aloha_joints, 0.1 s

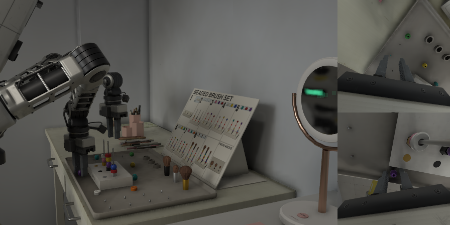R joints 118 -4 -116 108 -68 57 68, 296 63 769, 0 0 -100, 51 -86 0, 29. L joints 125 48 -125 104 -69 78 -102, 437 235 846, 0 0 -100, 52 -86 0, 29. Torso joints 242. Base. Camera 227 -1116 1147, 30 94 -16, 95 -30 0
[2.182, 0.831, -2.174, 1.820, -1.209, 1.358, -1.773, 0.26, 2.066, -0.071, -2.025, 1.886, -1.182, 0.997, 1.190, 0.27, 0.242, 0.000, 0.000, 0.000]

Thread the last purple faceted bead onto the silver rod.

[2.182, 0.831, -2.174, 1.820, -1.209, 1.358, -1.773, 0.26, 2.065, -0.070, -2.024, 1.886, -1.183, 0.999, 1.182, 0.10, 0.242, 0.000, 0.000, 0.000]
